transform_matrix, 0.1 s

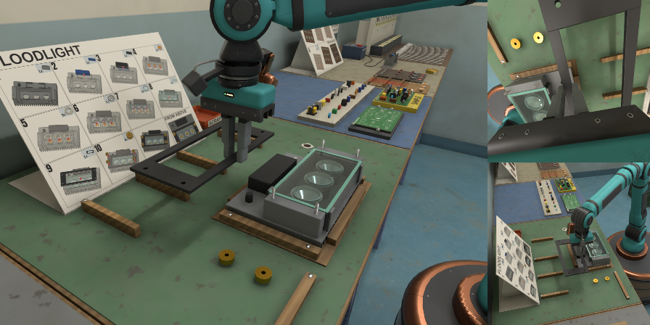R 482 575 131, 0 0 -100, 95 31 0, 15. Camera 86 911 388, 66 -59 -47, -65 -76 4
matrix: -0.309 0.951 0.000 0.482 0.951 0.309 0.002 0.575 0.002 0.001 -1.000 0.131; gripper: 0.015

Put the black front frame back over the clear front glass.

matrix: -0.310 0.951 0.001 0.431 0.951 0.310 -0.002 0.510 -0.002 0.000 -1.000 0.132; gripper: 0.000
